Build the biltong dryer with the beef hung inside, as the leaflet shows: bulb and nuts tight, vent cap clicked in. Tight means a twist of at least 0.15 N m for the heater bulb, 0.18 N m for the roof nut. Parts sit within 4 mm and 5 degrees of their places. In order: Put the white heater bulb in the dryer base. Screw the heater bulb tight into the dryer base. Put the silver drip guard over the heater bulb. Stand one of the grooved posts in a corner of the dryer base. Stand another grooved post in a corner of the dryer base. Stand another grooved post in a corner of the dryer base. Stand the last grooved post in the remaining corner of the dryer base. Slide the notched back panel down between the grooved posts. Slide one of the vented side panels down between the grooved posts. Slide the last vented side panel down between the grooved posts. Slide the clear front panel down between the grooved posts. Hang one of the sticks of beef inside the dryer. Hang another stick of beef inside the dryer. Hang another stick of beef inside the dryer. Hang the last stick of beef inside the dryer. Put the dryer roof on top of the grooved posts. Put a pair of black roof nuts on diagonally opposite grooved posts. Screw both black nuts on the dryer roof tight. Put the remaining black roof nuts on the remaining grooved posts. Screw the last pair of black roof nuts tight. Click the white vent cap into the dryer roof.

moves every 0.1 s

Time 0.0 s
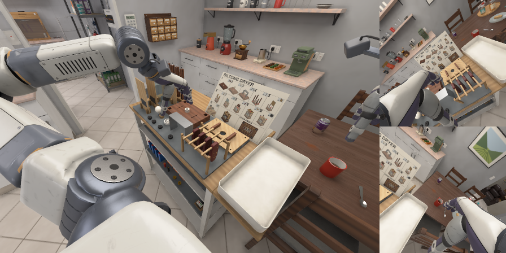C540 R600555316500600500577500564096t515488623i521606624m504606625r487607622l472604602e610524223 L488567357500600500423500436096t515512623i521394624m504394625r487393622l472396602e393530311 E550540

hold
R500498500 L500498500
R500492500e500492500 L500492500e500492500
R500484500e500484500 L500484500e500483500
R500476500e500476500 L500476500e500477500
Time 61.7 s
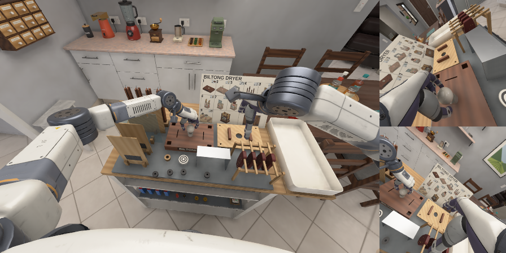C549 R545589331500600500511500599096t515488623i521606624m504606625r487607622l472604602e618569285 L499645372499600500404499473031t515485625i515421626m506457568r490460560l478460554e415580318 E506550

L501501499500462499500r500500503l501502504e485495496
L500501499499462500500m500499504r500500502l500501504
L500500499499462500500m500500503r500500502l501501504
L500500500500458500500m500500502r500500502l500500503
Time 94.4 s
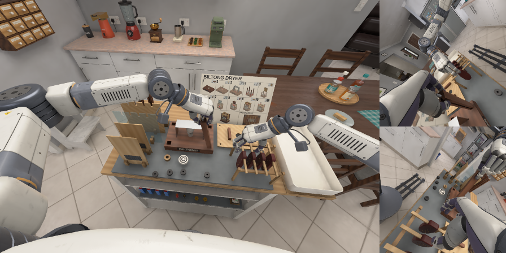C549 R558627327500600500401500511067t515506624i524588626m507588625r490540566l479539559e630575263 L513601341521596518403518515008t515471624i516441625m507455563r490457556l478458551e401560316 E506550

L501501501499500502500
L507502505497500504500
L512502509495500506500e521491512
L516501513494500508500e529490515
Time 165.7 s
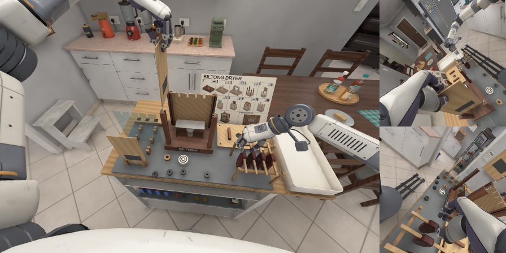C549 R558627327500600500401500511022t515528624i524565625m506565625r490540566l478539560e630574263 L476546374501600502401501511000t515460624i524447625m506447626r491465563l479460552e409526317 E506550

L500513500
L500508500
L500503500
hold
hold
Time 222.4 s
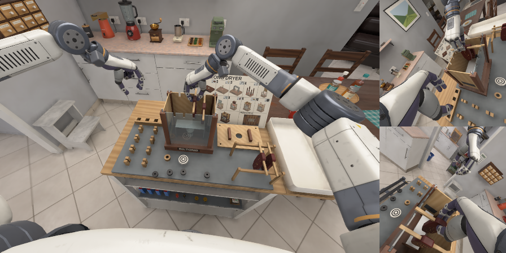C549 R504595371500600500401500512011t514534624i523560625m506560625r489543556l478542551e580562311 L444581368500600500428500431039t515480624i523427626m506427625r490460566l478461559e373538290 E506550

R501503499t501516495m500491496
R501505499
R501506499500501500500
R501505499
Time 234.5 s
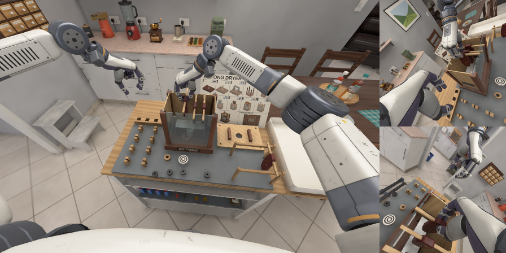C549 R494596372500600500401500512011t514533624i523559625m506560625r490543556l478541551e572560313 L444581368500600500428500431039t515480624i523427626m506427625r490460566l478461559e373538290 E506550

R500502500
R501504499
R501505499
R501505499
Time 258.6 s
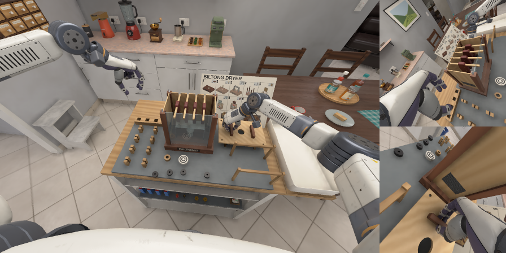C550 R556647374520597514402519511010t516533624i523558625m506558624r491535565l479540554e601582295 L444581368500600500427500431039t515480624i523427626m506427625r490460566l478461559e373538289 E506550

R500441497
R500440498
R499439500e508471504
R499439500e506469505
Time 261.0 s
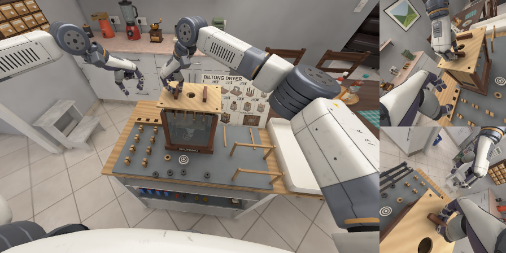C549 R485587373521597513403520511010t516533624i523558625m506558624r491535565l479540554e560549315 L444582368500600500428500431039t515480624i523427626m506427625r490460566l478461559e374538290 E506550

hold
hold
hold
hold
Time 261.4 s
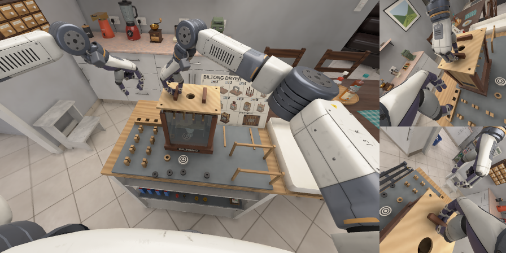C549 R485588373521597513402519511010t516533624i523558625m506558624r491535565l479540554e560549315 L444582368500600500428500431039t515480624i523427626m506427625r490460566l478461559e373539290 E506550

hold
R500501499499500499500
R500503499498499498500
R499505499497499498500
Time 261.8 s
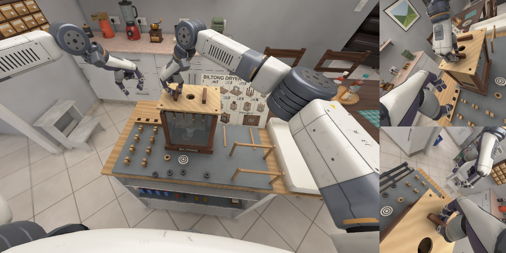C550 R485589373522597512403520510010t516533624i523558625m506558624r491535565l479540554e559550315 L444582368500600500428500431039t515480624i523427626m506427625r490460566l478461559e373539290 E506550

R499504500498499498500
R499502500
hold
hold
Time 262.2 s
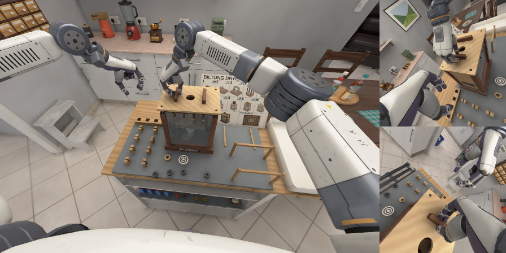C550 R485590373522597511403521509010t516533624i523558625m506558624r491535565l479540554e558550315 L444582368500600500428500431039t515480624i523427626m506427625r490460566l478461559e373538290 E506550

hold
hold
hold
R499502499499501499500
R499504499
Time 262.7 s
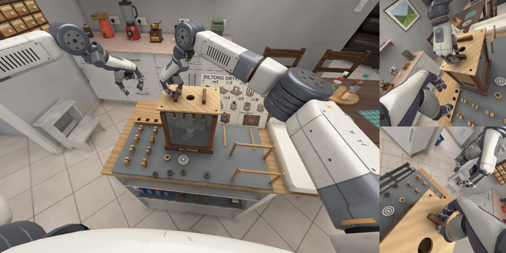C549 R485590373523597510403522509010t516533624i523558625m506558624r491535565l479540554e557550315 L444582368500600500428500431039t515480624i523427626m506427625r490460566l478461559e373538290 E506550

R500506500
R500505500
R500505500
R500505499
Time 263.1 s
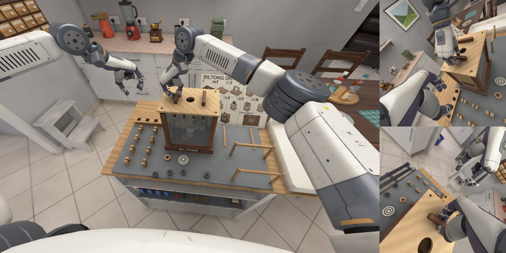C550 R484593373523597510403522510010t516533624i523558625m506558624r491535565l479540554e557551315 L444582368500600500428500431039t515480624i523427626m506427625r490460566l478461559e373538290 E506550

R500505499
R500505499
R500505500
R500505500
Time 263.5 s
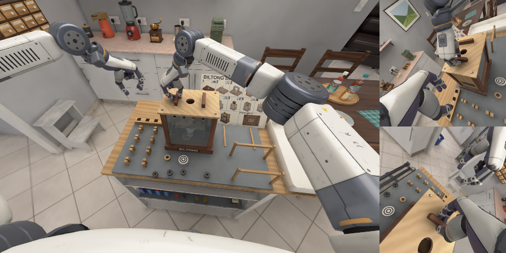C549 R485595373523597510403522510010t516533624i523558625m506558624r491535565l479540554e557553315 L444582368500600500428500431039t515480624i523427626m506427625r490460566l478461559e373538290 E506550

hold
R500501499
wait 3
R500501500t501516495i499492497m500493497r500499501
Rt500502500i500499500m500499500r500499500
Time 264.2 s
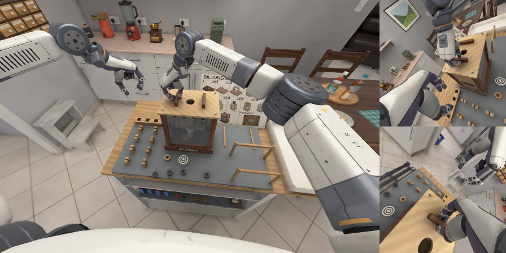C549 R484595373523597510403522510011t516532624i523558625m507557624r491534566l479540554e558553315 L444582368500600500428500431039t515480624i523427626m506427625r490460566l478461559e373539290 E506550

Rt500498500i500502500m500502500r500500499
Rt500497499i500504500m500504500r500501499
Rt500492499i500511500m500510500r500502500l500500501
Rt500487500i500516500m500515501r500503502l500500503
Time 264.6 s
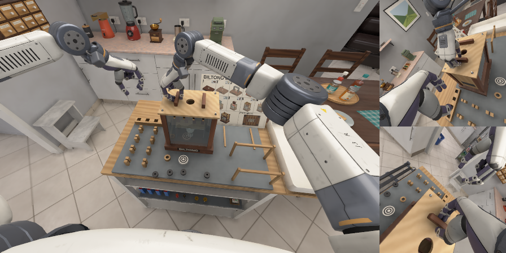C549 R485596373523597510403522510023t515526624i523564625m507565624r491535565l479540554e557553315 L444582368500600500428500431039t515480624i523427626m506427625r490460566l478461559e373539290 E506550

Rt500491500m500511501l500499504
Rt500496500i501511500r500503502
Ri501509500r500502500
Rl500500502
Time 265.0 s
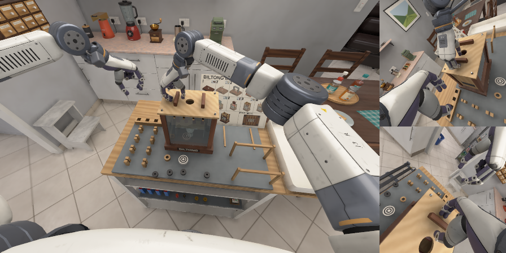C549 R485595373523597510403522510039t515519624i523573624m507573625r491539567l479539558e557553315 L444582368500600500428500431039t515480624i523427626m506427625r490460566l478461559e373539290 E506550

Ri501507501r499501500
Ri502506501r499501500
R499497500i502506502 L500500499500499500500
R499488500r500501499 L501500497500495500500
R502478498500501501500i501504501m500501500 L503501494500490500500
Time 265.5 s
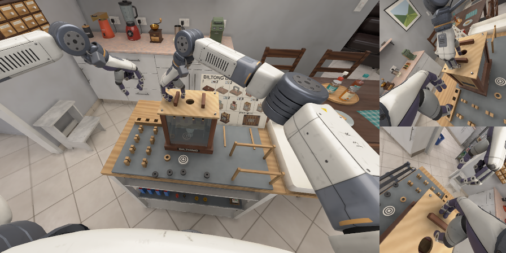C549 R484594372523597510403522509041t515519624i525579626m507573625r490540567l479539559e557552315 L444582368500600500429500429039t515480624i523427626m506427625r490460566l478461559e373538289 E506550

R507471492500502502500i499497500 L505501489500485500500
R517473481499505503500i499495499 L507501484500479500500
R528484469498509505500i499495499e552498493 L509500480500473501500
R537493461498511507500e566504488 L510501478500469501500
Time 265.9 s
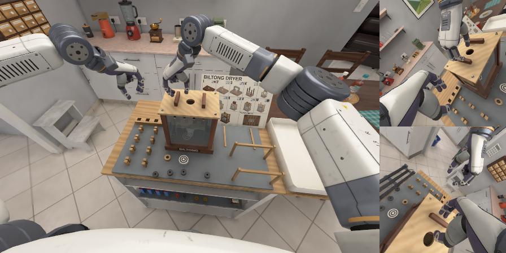C549 R490584366520598508403519515040t515519624i524575625m507574625r490540566l479539559e568549314 L446582362500600500450500414039t515480624i523427626m506427625r490460566l478461559e372537287 E506550

R541500458498512508500e570509482 L512502477500466500500
R540500458498512509500e565510478 L512501477500465500500
R539501457497513508500 L511503476500465500500
R537500458497512508500 L510502476500465500500
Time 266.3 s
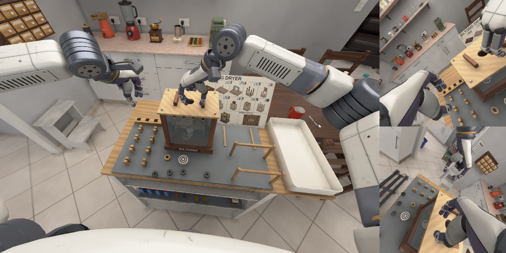C549 R504584350510599504405508531039t515519624i524574625m507574625r490540566l479539559e593552306 L450582353500600501493501400039t515480624i523427626m506427625r490460566l478461559e374534289 E506550

R535500460497511507500 L510503475499465500500
R531501466498509507500 L510504476499464500500e527480526
R523500475498507505500 L511506476499465500500
R514501485498505503500 L511510476499465501500
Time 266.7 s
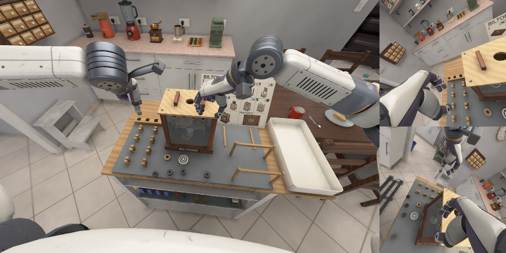C549 R516584336501600501410501543039t515519624i524574625m507574625r490540566l479539559e610556295 L454584344501600501538501408039t515480624i523427626m506427625r490460566l478461559e383527298 E506550

R506500494 L511516476499465501500e538489531
L509525478499467500500e540486527
R499500501 L508535481499471500500e536493525
L506545485498478500500e530508524
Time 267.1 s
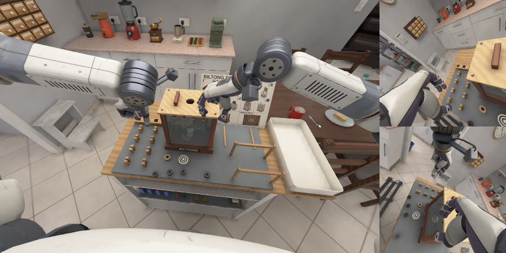C550 R518584334500600500411500545039t515519624i524574625m507574625r490540566l479539559e612556293 L458592335500600501573501432039t515480624i523427626m506427625r490460566l478461559e397523308 E506550

L504554491498488500500e521522522
L501559497499495500500
L499560499
L499559497e508541514
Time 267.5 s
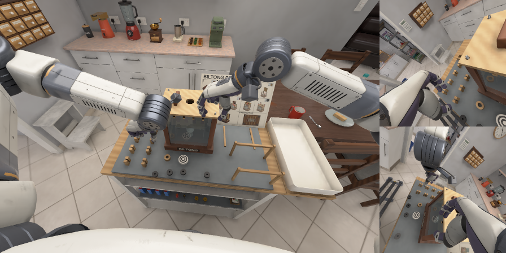C549 R517584334500600499410501545039t515519624i524574625m507574625r490540566l479539559e612556293 L458614333500600500581500441039t515480624i523427626m506427625r490460566l478461559e404533316 E506550

L499559492e509540512
L498558485
L498555478
L498552474e503549502
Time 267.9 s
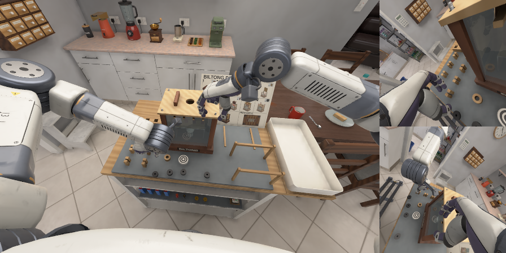C549 R517584334500600499410501545039t515519624i524574625m507574625r490540566l479539559e612556293 L458634329500600500581500441039t515480624i523427626m506427625r490460566l478461559e407549320 E506550

L497549472e499554497
L496542475e497548494
L497531480e497537493
L499519488e496526493
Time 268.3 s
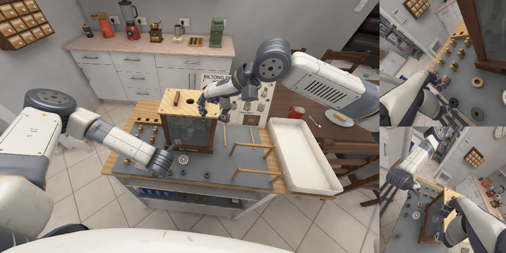C549 R518584334500600499410501544039t515519624i524574625m507574625r490540566l479539559e612556293 L457653319500600500580500441039t515480624i523427626m506427625r490460566l478461559e407567319 E506550

hold
L500502499
L500500500
hold
L500501500
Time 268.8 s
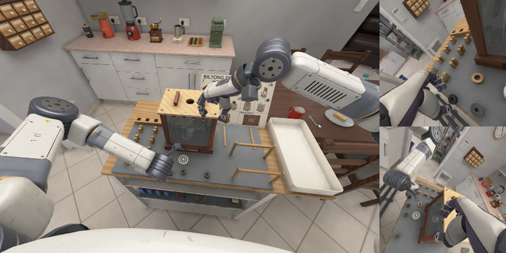C549 R517584334500600499410501545039t515519624i524574625m507574625r490540566l479539559e612556293 L457655317500600500581500441039t515480624i523427626m506427625r490460566l478461559e406570317 E506550

L500506500
L501513501
L501519501e502515497
L501522501e500522493
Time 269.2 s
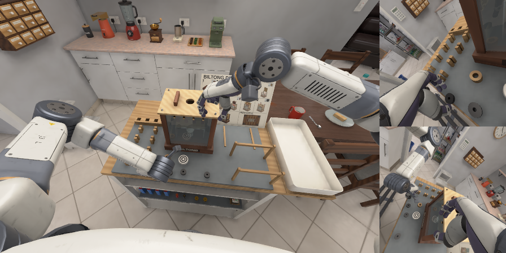C549 R517584334500600499410501545039t515519624i524574625m507574625r490540566l479539559e612556293 L457660318500600500581500441039t515480624i523427626m506427625r490460566l478461559e407573317 E506550

L500521500e499520493
L500516500
L500509500
hold
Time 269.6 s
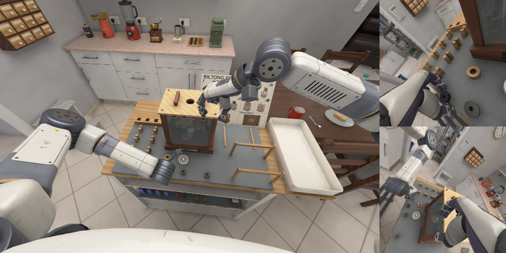C549 R517584334500600499410501545039t515519624i524574625m507574625r490540566l479539559e612556293 L457666318500600500580500441039t515480624i523427626m506427625r490460566l478461559e407579315 E506550

hold
hold
hold
Lt500489500i500512500m500511500
Lt501493499i500505499m500503499r500499500
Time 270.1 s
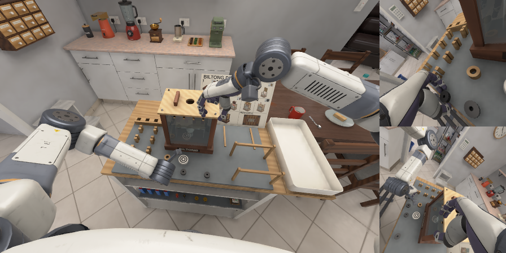C549 R517584334500600499410501545039t515519624i524574625m507574625r490540566l479539559e612556293 L457666318500600500580500441028t515475625i523432626m506432626r490460566l478461559e407579315 E506550

Lt500497500i500505499m500503500
Lt500496500i500504500m500505500
Lt500497500m500504500
Lt500496500i500504500m500505500
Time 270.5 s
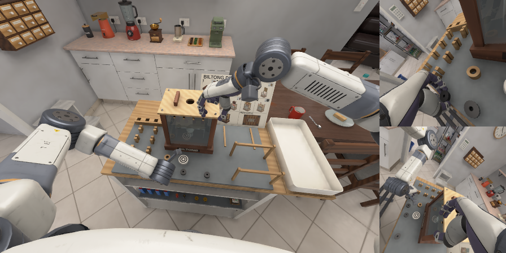C549 R517584334500600499410501545039t515519624i524574625m507574625r490540566l479539559e612556293 L457666318500600500581500441023t515473625i524435626m506435625r490460566l478461559e407579315 E506550

Lt501491497i499505498m500503498
Lt502481494i499509496m500508496r500500497l501500498
Lt503475491i498512495m500510495
Lr500500497l501499497
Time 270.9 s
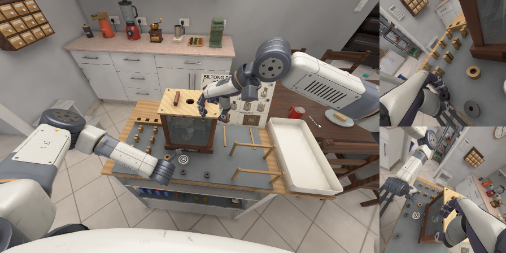C549 R517584334500600499410501545039t515519624i524574625m507574625r490540566l479539559e612556293 L457666318500600500581500441019t515471624i524436625m506436624r490460563l479460557e407579315 E506550

L500495500t503475491i498513496m499511496r500500497
L500485500t503474491i498514496l501500498
L501473503t502475491r500500497l500500498
L502462508t502477492l500500498
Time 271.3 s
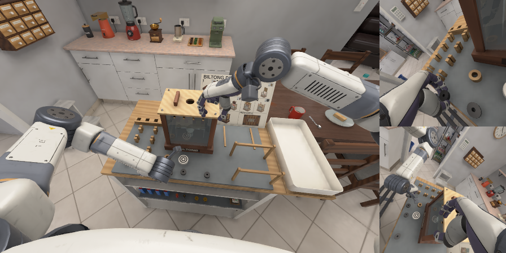C549 R517584334500600499410501544039t515519624i524574625m507574625r490540566l479539559e612556293 L457659318500600500581500441019t515470624i524436625m505436625r490460560l479460555e406577315 E506550

L502454515t502479493i498513496m500510496r500499497l500500498e494470505
L502449522t502480493i498512496m501509496r500499497l500499498
L503447527t502481494i498511497l500499498
L503447527t502482494m500508496r500499498l500499498
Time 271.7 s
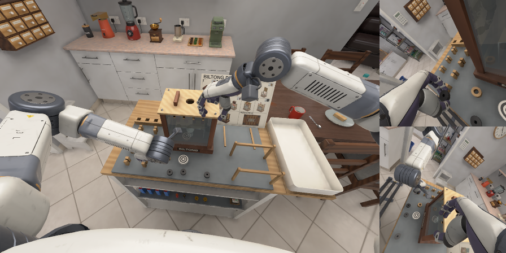C549 R517584334500600499410501545039t515519624i524574625m507574625r490540566l479539559e612556293 L458639327500600500581500441019t515470624i524436626m507436625r490459557l478459552e402565317 E506550

L503445523i498510497m499508497e495465501
L502444517t502483494r500499499e496460501
L501442511t502483495r500498499e499447499
L501440506e502436496
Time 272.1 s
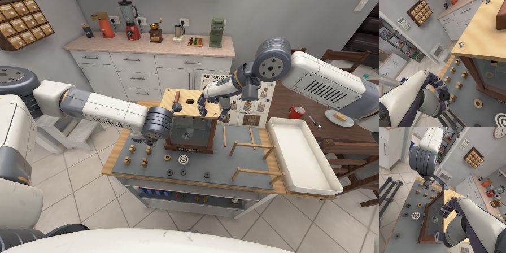C549 R517584334500600499410501544039t515519624i524574625m507574625r490540566l479539559e612555293 L459617333500600500581500441020t515471624i523436626m505436625r490457556l478458551e401549316 E506550

R496501498 L501441501t502482494i499511496e504431491
R485499496 L501440500e503435486
R471501493 L501442504500498501500e504441483
R455503491501500500500 L503444514500494500500t503480494m500508497e509448483
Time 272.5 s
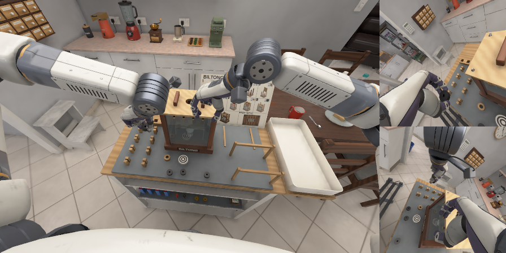C549 R510584333500600499410501545039t515519624i524574625m507574625r490540566l479539559e608555296 L459594334500600501581501442019t515471624i524436625m505436625r490457556l478458551e401524312 E506550

R449512491 L506454526499489500500t503479493i498511496e518458489
R451526491 L510468539499484500500m500509496e526475501
R463541493 L513484548500480500500e533492513
R479553496 L515495554500478500500e536504519
